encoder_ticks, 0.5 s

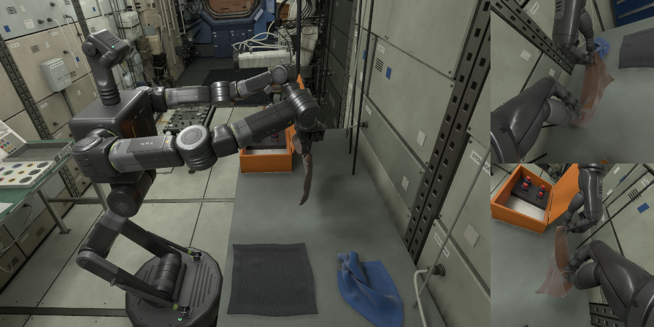R joints 97 10 -73 31 104 -78 -47, 657 -80 293, 1 0 -100, 40 92 0, 0, tips 12 35 125, 22 50 125, 8 51 127, -10 43 56, -22 42 51. L joints 88 10 -53 47 71 -78 -15, 659 52 289, -1 0 -100, -69 72 1, 2, tips 17 -32 126, 26 -48 125, 7 -49 126, -10 -43 56, -22 -42 51. Torso joints 319. Base. Camera 531 -920 797, -8 83 -55, 100 5 -7
3153,2164,1215,2397,3230,1163,1518,0,12,35,125,22,50,125,8,51,127,-10,43,56,-22,42,51,3051,2162,1439,2584,2861,1164,1873,2,17,-32,126,26,-48,125,7,-49,126,-10,-43,56,-22,-42,51,319,0,0,2048

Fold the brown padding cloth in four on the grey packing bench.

3151,2172,1215,2413,3228,1166,1526,0,18,62,114,20,39,120,5,37,118,-11,43,56,-22,42,51,3051,2162,1440,2585,2861,1164,1873,0,18,-63,115,20,-36,120,5,-37,119,-11,-42,57,-22,-42,51,319,0,0,2048
